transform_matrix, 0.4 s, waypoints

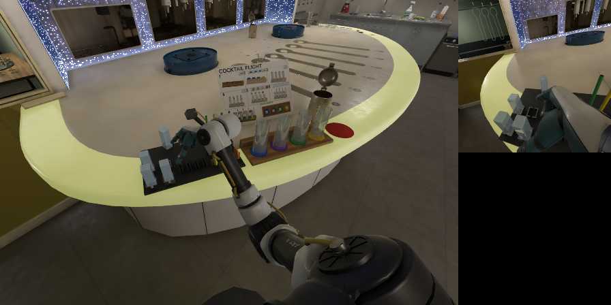R 584 -197 150, 18 68 -71, 97 -26 0, 71, tips 15 -12 123, 15 103 125, 6 44 75, -10 40 66, -21 39 60. Base. Head -35 41. Camera 65 -53 595, 60 -43 -67, -58 -81 0
matrix: 0.183 0.966 0.180 0.584 0.684 -0.257 0.683 -0.197 0.706 -0.002 -0.708 0.150; gripper: 0.071; thumb: 0.015 -0.012 0.123; index: 0.015 0.103 0.125; middle: 0.006 0.044 0.075; ring: -0.010 0.040 0.066; little: -0.021 0.039 0.060
base: 0.000 0.000 0.000
head: -0.619 0.722

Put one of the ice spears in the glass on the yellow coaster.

matrix: 0.219 0.952 0.215 0.588 0.673 -0.306 0.673 -0.174 0.706 -0.003 -0.708 0.128; gripper: 0.047; thumb: 0.015 0.006 0.125; index: 0.014 0.091 0.126; middle: 0.006 0.044 0.074
head: -0.617 0.722
